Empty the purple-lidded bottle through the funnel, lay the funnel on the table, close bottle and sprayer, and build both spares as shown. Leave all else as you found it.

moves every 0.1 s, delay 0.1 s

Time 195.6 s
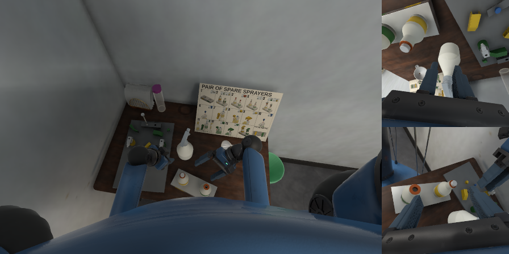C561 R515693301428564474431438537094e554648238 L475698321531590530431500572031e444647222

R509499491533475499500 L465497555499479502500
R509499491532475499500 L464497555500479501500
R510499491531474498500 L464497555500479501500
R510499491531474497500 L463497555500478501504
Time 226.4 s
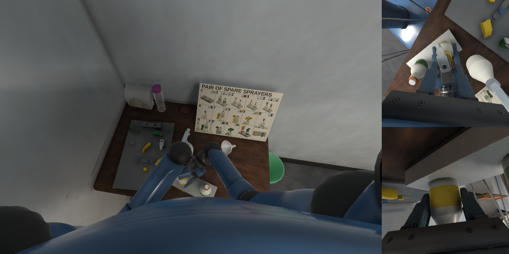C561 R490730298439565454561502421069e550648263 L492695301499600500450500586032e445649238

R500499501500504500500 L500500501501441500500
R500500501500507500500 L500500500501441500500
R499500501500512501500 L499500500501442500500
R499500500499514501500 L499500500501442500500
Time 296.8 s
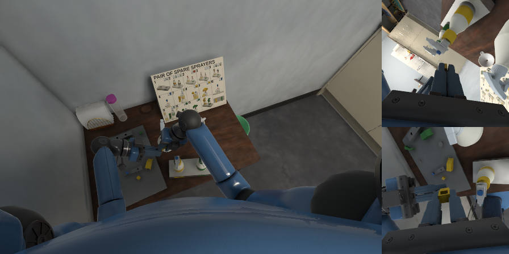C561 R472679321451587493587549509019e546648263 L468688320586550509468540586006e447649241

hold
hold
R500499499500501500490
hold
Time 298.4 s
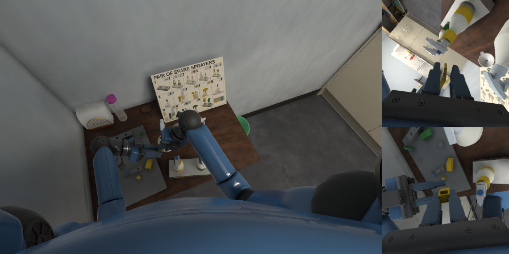C561 R472679321451587493587549509019e546648263 L468687320586550509468540586022e447649241

L496498499
L492496499501500501504
L488493499
L486495497504501502515
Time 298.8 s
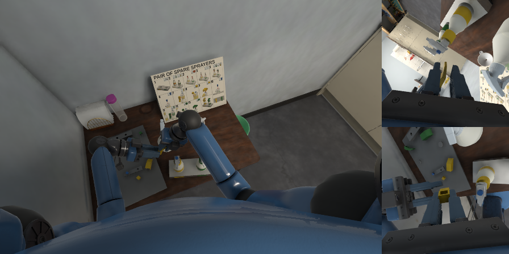C561 R472679321451587493587549509019e546648263 L465686320586551509467539586022e447649241

L486501494508502504500
R501499499 L494510489513504506538
R501499498500500499500 L505520486517507507500
R505500493500500497500 L515526484517510506535
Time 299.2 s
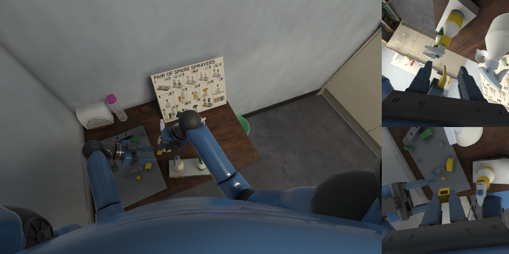C561 R472679321451587493587549509019e546648263 L462689316583555513469523592059e448649238

R511501485501500494500 L523526485514512503500
R518503474502501490500 L522521488511511501515
R524506462502501486500 L516514491507508501500
R525514458502501483500 L509508495504505501500
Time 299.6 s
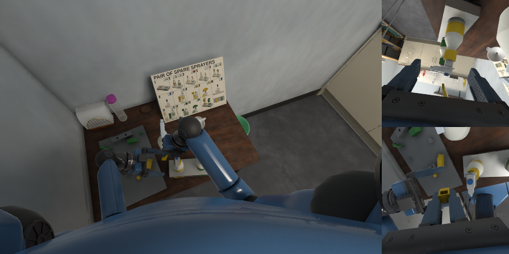C561 R478680313462592496592538509019e549649258 L470699310582556511485503599094e451649232

R522525461502501481500
R516534471501501482500
R509538484501501484500
R504533495501501488500
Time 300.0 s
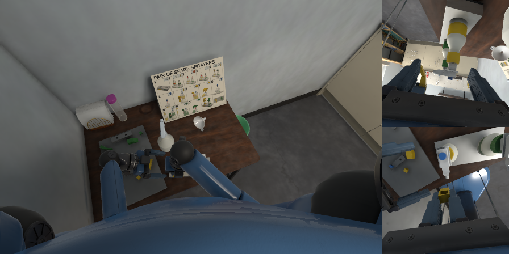C561 R486692298488599499599512508019e555649251 L472700310582556510488501599094e450649232

R501523501501501492500
R500513503500500496500
R500505501500500498500
hold
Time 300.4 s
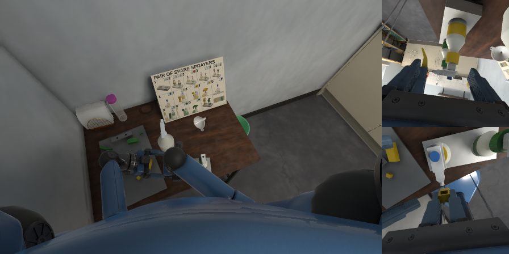C561 R487701298499600500600501507019e554649252 L472700310582556510488501599094e451649231

hold
hold
R500500501
R500500502
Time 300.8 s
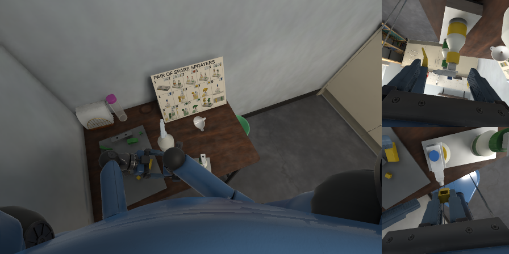C561 R487701298499600500600501507019e553649253 L472700310582556510488501599094e450649231

R500499503
R499499505
R499499506
R499499508
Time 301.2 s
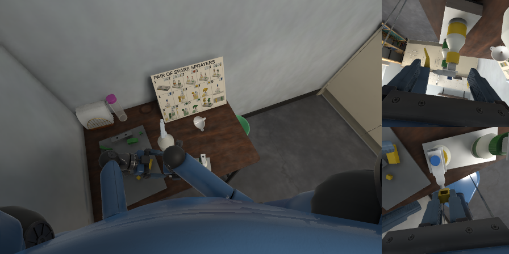C561 R487700300499600500600501507019e552649254 L472700310582556510488501599094e451649231

R500499509
R500500510
R499500510
R499500510
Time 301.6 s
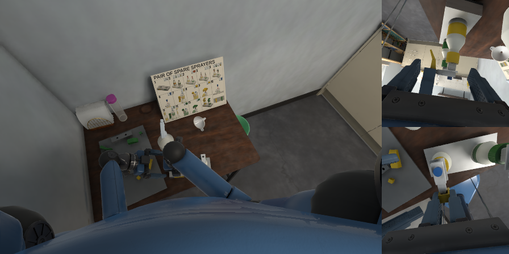C561 R487700304499600500600501507019e551649255 L472700310582556510488501599094e451649231

R500500510
R500501508
R499500506
R499500504
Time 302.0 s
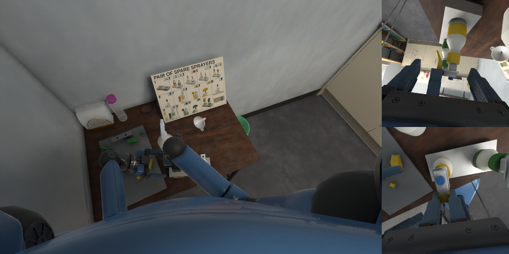C561 R486701308499600500600501507019e548649257 L472700310582556510488501599094e451649231

R500500502
hold
hold
R500501498
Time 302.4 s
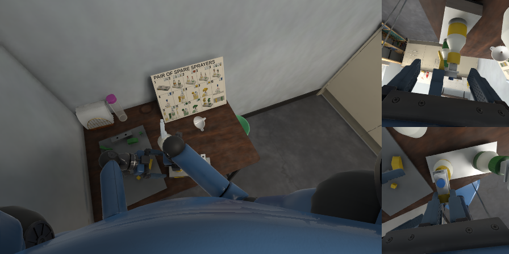C561 R486701309499600500600501507019e548649257 L472700310582556510488501599094e451649231

hold
R500500498
hold
R500500499
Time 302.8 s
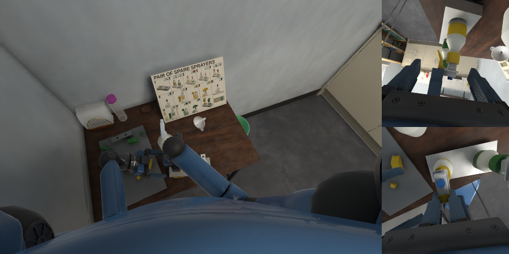C561 R486701308499600500600501507019e548649257 L472700310582556510488501599094e451649231

hold
hold
R500500500500500500514
hold
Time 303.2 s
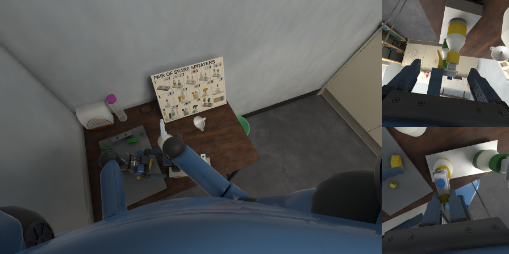C561 R486701308499600500600501507019e548649257 L472700310582556510488501599094e451649231

hold
hold
hold
hold
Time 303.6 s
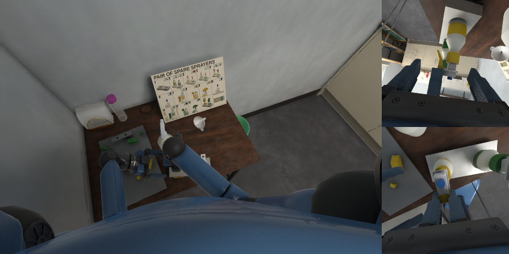C561 R486701308499600500600501507019e548649257 L472700310582556510488501599094e451649231

hold
hold
R500499500 L499500500500500500494
R500496500 L495503499502502503500
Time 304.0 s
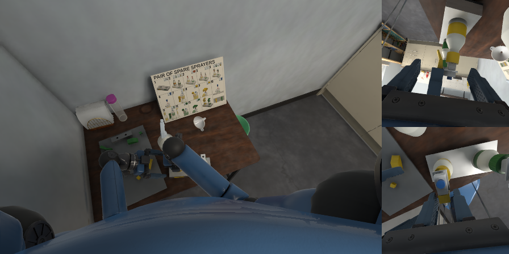C561 R486701308499600500600501507033e548649257 L472700310582556510488501599094e451649231

R500492500500501500503 L490507497504505508476
R500486500501503501500 L480513495507509516500
R500479500501505502517 L470518493509513522460
R501474501502512506500 L462522491510518527472
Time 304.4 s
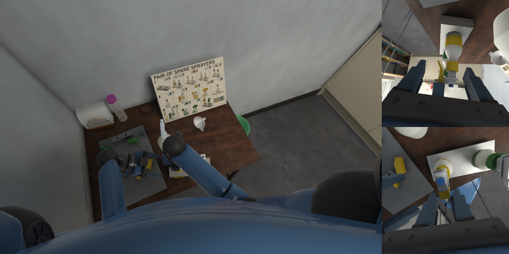C561 R486695308497600501600503503033e549649257 L463706308569572506502490600061e451649231

R502472502503520510539 L456525490511522531472
R505475502503528514500 L454529491510524533500
R507478502503533518529 L456531492508525533497
R511483503501535521500 L463530494505523530500
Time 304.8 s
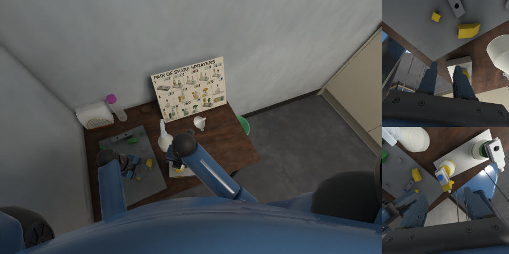C561 R487685309482598509594520471079e553649253 L446716304535594501536485592030e451648229

R515489503498535523508 L471528496504520525500
R518495502495534524500 L481523498502514518500
R520499500494534524500 L490516499501509512500
R521503498492534523500 L496508500501505506500
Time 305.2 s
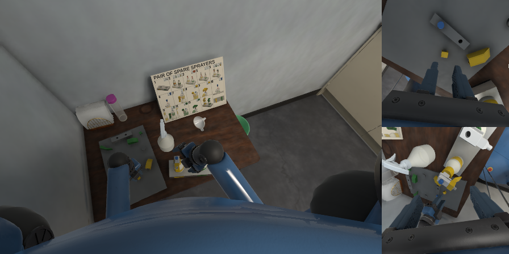C561 R494681310457588520554544428094e565647238 L435727303504600500562498579030e450648228

R522505495490533523500
R521507490489533523500 L500500499500500501500
R520508486489534523500
R518508481488533523500
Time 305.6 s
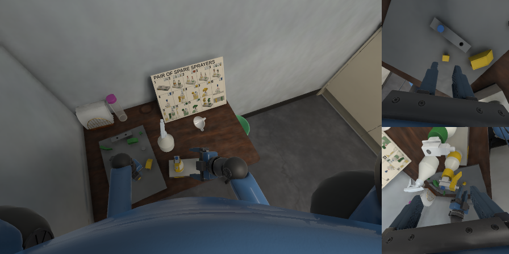C561 R505684306441572536488536408094e573638212 L435728303500600500564500577030e450648227

R516508476488531524500
R512507474489526522500
R509506475490521520500
R506504480493514515500
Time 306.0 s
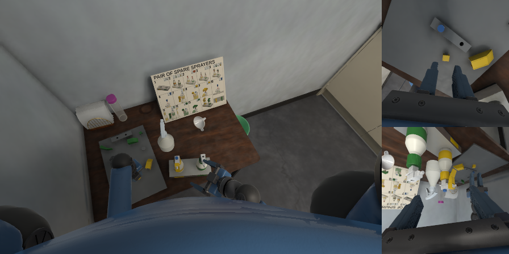C561 R510687297437561548447512416094e578629200 L435728303500600500564500577030e450648227

R504502487496508509500
R501500494498504504500
hold
hold
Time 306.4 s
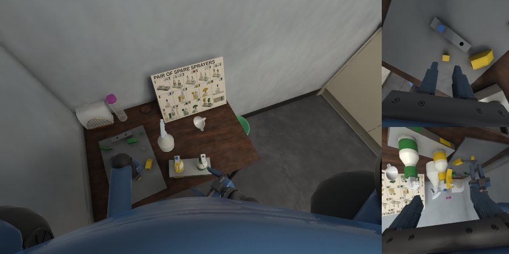C561 R511687292436556552437499423094e586623197 L434728303500600500564500577030e450648227

hold
R500500500
hold
L500501500
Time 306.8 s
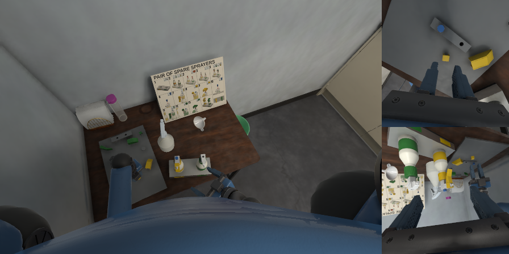C561 R511687292436556552437500423094e586623197 L435728303500600500564500577030e450648227

L500504500500499500500
L500509500500497500500
L500513500500496500500
L499516501500497500500
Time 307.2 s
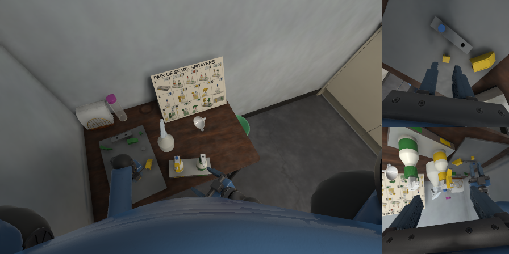C561 R511687292436556552437500423094e586623197 L434731303500600500562500579030e450648228

L499518501500497499500
L500517500
L500513500500499500500
L500509500
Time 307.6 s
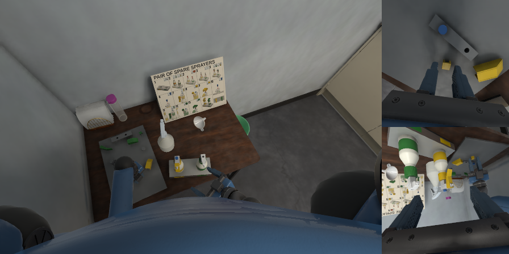C561 R511687292436556552437500423094e586623197 L434739303501600500559500581030e449649231

L500505500
hold
hold
L500500500500500500479
